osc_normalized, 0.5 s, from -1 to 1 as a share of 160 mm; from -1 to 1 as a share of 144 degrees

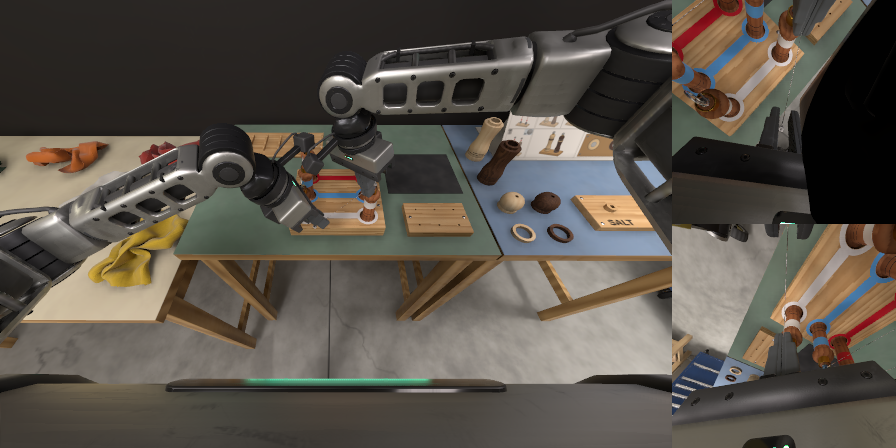R 437 -66 149, 3 -26 -96, 70 70 -17, 0. L 377 33 129, 17 -49 -85, -87 -48 11, 14. Base. Head 0 55. Camera 112 0 488, 57 0 -82, 0 -100 0

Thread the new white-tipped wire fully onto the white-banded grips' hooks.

[0.000, 0.000, 0.000, 0.000, 0.000, 0.000, 1.00, 0.002, -0.013, -0.021, 0.000, 0.000, 0.000, 0.75, 0.000, 0.000, 0.000, 0.000, 0.000]
